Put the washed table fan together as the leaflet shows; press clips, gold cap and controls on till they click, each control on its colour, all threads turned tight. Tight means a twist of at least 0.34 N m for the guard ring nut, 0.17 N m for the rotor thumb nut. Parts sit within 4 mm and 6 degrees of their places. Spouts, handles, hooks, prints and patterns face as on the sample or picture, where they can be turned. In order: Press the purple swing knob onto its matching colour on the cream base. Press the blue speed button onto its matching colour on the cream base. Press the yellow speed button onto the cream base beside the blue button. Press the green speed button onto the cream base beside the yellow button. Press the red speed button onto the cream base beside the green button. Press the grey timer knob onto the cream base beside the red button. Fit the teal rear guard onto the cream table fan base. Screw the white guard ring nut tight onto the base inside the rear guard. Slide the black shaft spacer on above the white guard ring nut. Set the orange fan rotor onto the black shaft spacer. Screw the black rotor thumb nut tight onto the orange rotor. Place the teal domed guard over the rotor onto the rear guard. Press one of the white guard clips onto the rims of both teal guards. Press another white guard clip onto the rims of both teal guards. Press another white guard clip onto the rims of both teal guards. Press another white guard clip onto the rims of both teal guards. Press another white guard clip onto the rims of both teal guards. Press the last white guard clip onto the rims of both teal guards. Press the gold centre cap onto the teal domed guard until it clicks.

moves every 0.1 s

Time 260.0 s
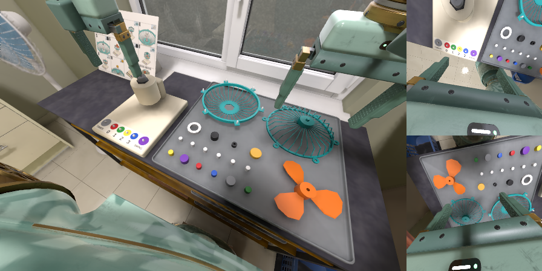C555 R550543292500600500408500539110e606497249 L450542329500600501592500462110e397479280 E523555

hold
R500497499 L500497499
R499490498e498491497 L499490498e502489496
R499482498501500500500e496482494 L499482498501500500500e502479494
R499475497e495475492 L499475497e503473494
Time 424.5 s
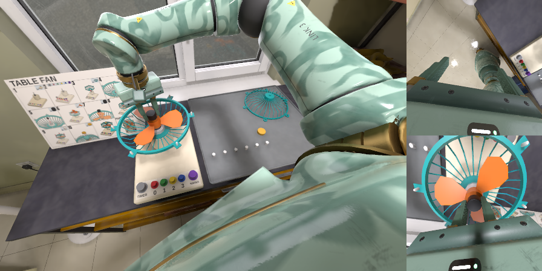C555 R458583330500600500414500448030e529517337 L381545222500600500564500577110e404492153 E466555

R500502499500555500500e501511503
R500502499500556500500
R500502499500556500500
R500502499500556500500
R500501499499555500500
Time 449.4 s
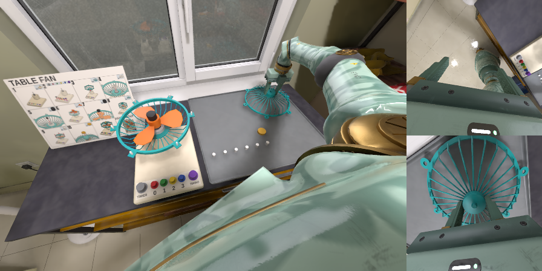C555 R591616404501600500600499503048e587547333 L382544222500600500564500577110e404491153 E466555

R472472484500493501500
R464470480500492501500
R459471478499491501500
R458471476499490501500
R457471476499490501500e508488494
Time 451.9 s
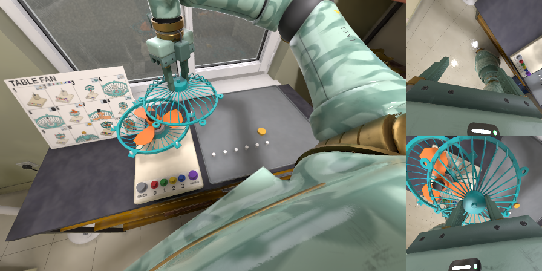C555 R480563342501600500562500578048e553521341 L382545222500600500564500577110e404491153 E466555

R452500473500490501500
R454500474500491501500
R460501477500492501500
R469502482500493501500
R481502489500495501500
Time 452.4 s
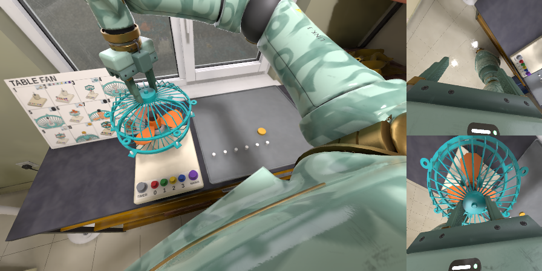C555 R459563331500600500550500587048e532520338 L382545222500600500564500577110e404491153 E466555

R491501495
R497500499
R500499499500500500500
hold
hold
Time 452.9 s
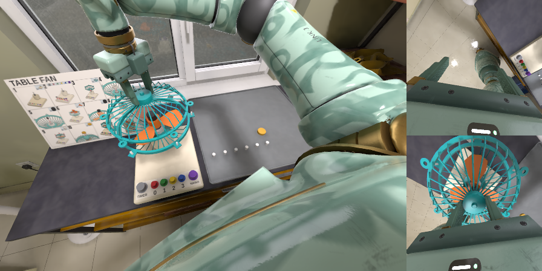C555 R458564330500600500549500587048e529520338 L382545222500600500564500577110e404491153 E466555

hold
R500503500
R500508500
R501515499501500499500
R501518499
R501517499
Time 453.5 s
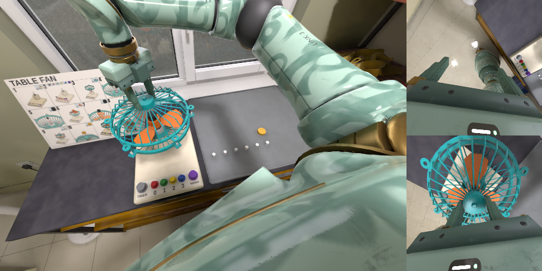C555 R458569330501600501549499587048e529523338 L382545222500600500564500577110e404491153 E466555

R501513499500499500500
R501510499
R500509500
R500508500
R500507500
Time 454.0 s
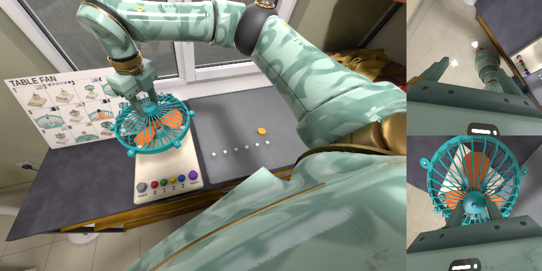C555 R458575330501600501549499587048e529527339 L382545222500600500564500577110e404491153 E466555

R500505499
R501503499
hold
hold
hold
R500502500500500500516
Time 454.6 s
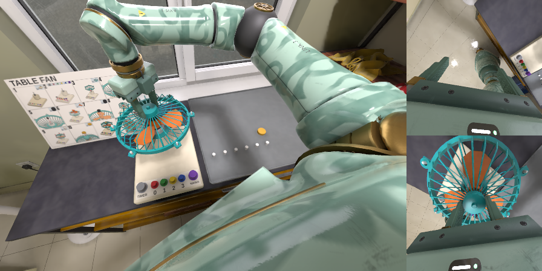C555 R458576330501600501549499587048e529528339 L382545222500600500564500577110e404491153 E466555

hold
hold
hold
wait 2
R502492500
R505484500
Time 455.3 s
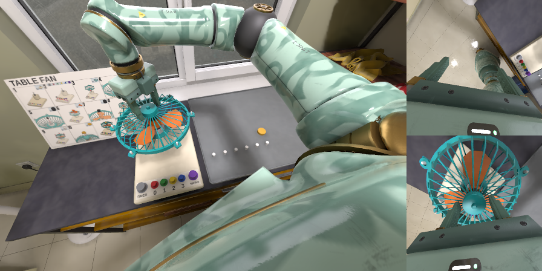C555 R458576330501600501549499587064e529527339 L382545222500600500564500577110e404491153 E466555

R515477500500498500500
R527477501500497500465
R541487502500496500500
R551500503500496500500e548505508
R555511503500496499500
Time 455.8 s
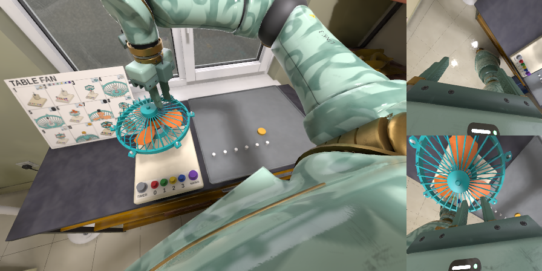C555 R474569330500600501544499590029e545524342 L382545222500600500564500577110e404491153 E466555

R555517502499496499500
R553521502499495500500
R553523502500495500500
R552525502500496499500
R552527502500496499500
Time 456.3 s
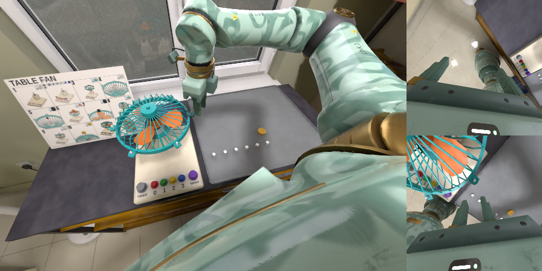C555 R501579332500600501537499593029e573531340 L382544222500600500564500577110e404491153 E466555

R551529502499496499500
R550529502499495499500
R549529502500495500500
R550529502500496500500
R550529502500496500500
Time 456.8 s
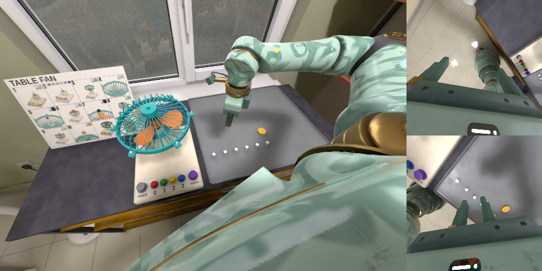C555 R527595333500600500529500596029e600537327 L382544222500600500564500577110e404491153 E466555

R549529502500496499500
R549529502500496499500
R549528502500495499500
R550528502500495500500
R550529502500496500500
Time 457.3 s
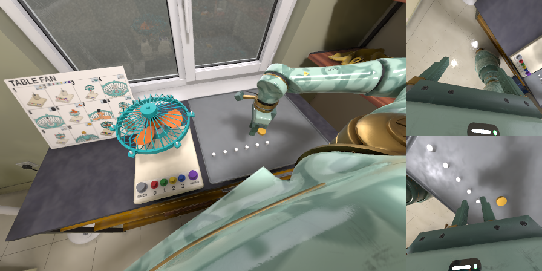C555 R553610334500600500521500598029e617537307 L382544222500600500564500577110e404491153 E466555

R549529502500496500500
R547528502500496500500e514495473
R540523502500497499500e510497480
R530517501501497499500e506499486
R519510500
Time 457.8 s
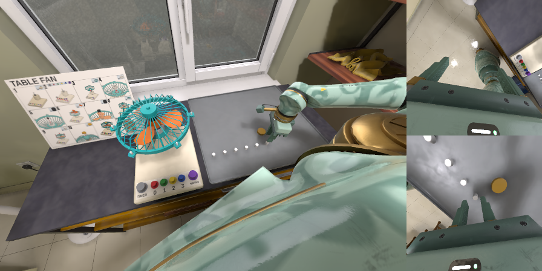C555 R574624335500600500514500599029e624535295 L381545222500600500564500577110e404492153 E466555

R509505500
R503501500500500500500
hold
hold
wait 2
R499503500
